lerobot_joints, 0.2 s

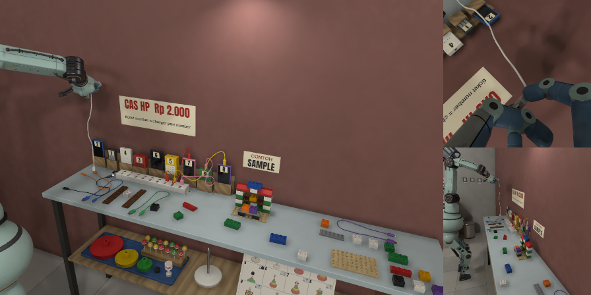R joints 44 -6 105 63 62 -89, 462 -168 469, 77 28 -57, 53 21 82, 24, tips 0 27 98, 15 8 131, -16 5 131. Torso joints 282. Base. Camera -825 -953 829, 91 13 -39, 15 -99 4
{"j1.pos": 43.9, "j2.pos": -6.4, "j3.pos": 105.4, "j4.pos": 63.3, "j5.pos": 61.5, "j6.pos": -88.9, "grip.pos": 17, "thumb_x.pos": 0.0, "thumb_y.pos": 27.0, "thumb_z.pos": 97.5, "index_x.pos": 14.7, "index_y.pos": 7.6, "index_z.pos": 131.4, "middle_x.pos": -15.7, "middle_y.pos": 5.1, "middle_z.pos": 130.8, "t1.pos": 281.6, "forward.pos": 0.0, "left.pos": 0.0, "turn_left.pos": 0.0}

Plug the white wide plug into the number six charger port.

{"j1.pos": 44.0, "j2.pos": -6.4, "j3.pos": 105.4, "j4.pos": 63.3, "j5.pos": 61.6, "j6.pos": -88.9, "grip.pos": 6, "thumb_x.pos": 0.0, "thumb_y.pos": 26.9, "thumb_z.pos": 97.6, "index_x.pos": 6.6, "index_y.pos": 6.4, "index_z.pos": 126.6, "middle_x.pos": -7.0, "middle_y.pos": 4.5, "middle_z.pos": 126.4, "t1.pos": 281.6, "forward.pos": 0.0, "left.pos": -0.2, "turn_left.pos": 0.0}
